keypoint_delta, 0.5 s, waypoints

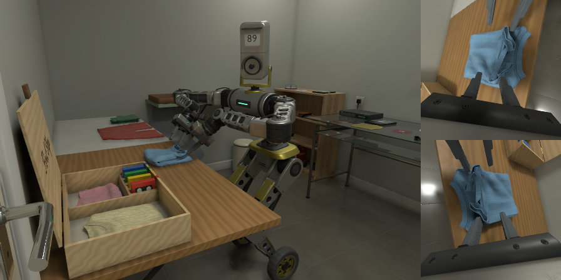R -166 359 1269, -36 67 -65, -65 -68 -35, 40. L -104 360 1157, -74 67 6, 65 68 34, 40. Base. Camera 423, 0 27 96, 100 -1 0

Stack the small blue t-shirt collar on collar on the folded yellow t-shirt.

R495461511535517519517529510 L507461489534517519516528509 B500500500
